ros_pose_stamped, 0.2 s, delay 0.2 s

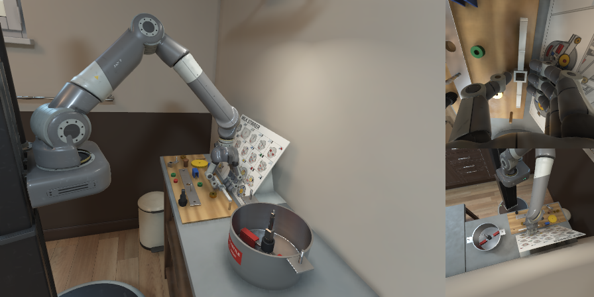R 577 -109 34, 0 0 -100, 96 -29 0, 33, tips 0 -28 176, 30 27 178, 0 27 178, -30 27 178. Camera 24 -788 525, 58 73 -36, 80 -59 9
pose: {position: {x: 0.5767, y: -0.1087, z: 0.0343}, orientation: {x: 0.802, y: 0.597, z: -0.002, w: 0.001}}
gripper: {position: 0.0326}
thumb: {thumb_x: 0.0000, thumb_y: -0.0285, thumb_z: 0.1758}
index: {index_x: 0.0303, index_y: 0.0270, index_z: 0.1777}
middle: {middle_x: 0.0000, middle_y: 0.0274, middle_z: 0.1783}
ring: {ring_x: -0.0303, ring_y: 0.0271, ring_z: 0.1778}

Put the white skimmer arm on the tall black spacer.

pose: {position: {x: 0.5710, y: -0.1076, z: 0.0338}, orientation: {x: 0.802, y: 0.597, z: -0.002, w: 0.001}}
gripper: {position: 0.0331}
thumb: {thumb_x: 0.0000, thumb_y: -0.0290, thumb_z: 0.1760}
index: {index_x: 0.0303, index_y: 0.0271, index_z: 0.1777}
middle: {middle_x: 0.0000, middle_y: 0.0275, middle_z: 0.1784}
ring: {ring_x: -0.0303, ring_y: 0.0275, ring_z: 0.1777}
